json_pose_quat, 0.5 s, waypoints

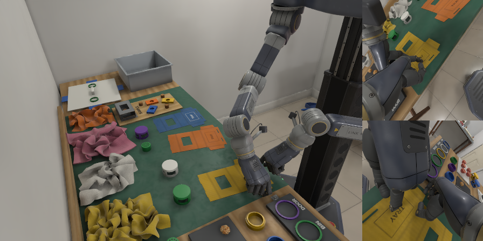R 478 177 824, 2 -9 -100, -13 99 -9, 15, tips 18 27 106, 16 71 110, 6 44 74, -10 40 66, -21 39 60. L 371 154 839, -15 4 -99, -91 39 15, 0, tips 33 -78 95, 29 -112 120, 5 -40 64, -10 -37 59, -22 -38 54. Base. Camera 912 634 1523, -31 -77 -56, -91 41 -6
{"right": {"position": [0.478, 0.177, 0.824], "rotation": [0.006, -0.065, 0.997, -0.043], "gripper": 0.015, "thumb": [0.018, 0.027, 0.106], "index": [0.016, 0.071, 0.110], "middle": [0.006, 0.044, 0.074], "ring": [-0.010, 0.040, 0.066], "little": [-0.021, 0.039, 0.060]}, "left": {"position": [0.371, 0.154, 0.839], "rotation": [0.049, 0.551, -0.831, -0.058], "gripper": 0.000, "thumb": [0.033, -0.078, 0.095], "index": [0.029, -0.112, 0.120], "middle": [0.005, -0.040, 0.064], "ring": [-0.010, -0.037, 0.059], "little": [-0.022, -0.038, 0.054]}, "base": [0.000, 0.000, 0.000]}

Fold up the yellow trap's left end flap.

{"right": {"position": [0.476, 0.155, 0.830], "rotation": [0.005, -0.066, 0.997, -0.045], "gripper": 0.010, "thumb": [0.018, 0.028, 0.106], "index": [0.018, 0.060, 0.105], "middle": [0.006, 0.044, 0.075]}, "left": {"position": [0.366, 0.158, 0.825], "rotation": [0.064, 0.551, -0.827, -0.093], "thumb": [0.033, -0.078, 0.094], "index": [0.027, -0.103, 0.124], "middle": [0.005, -0.041, 0.064], "ring": [-0.010, -0.038, 0.059]}}
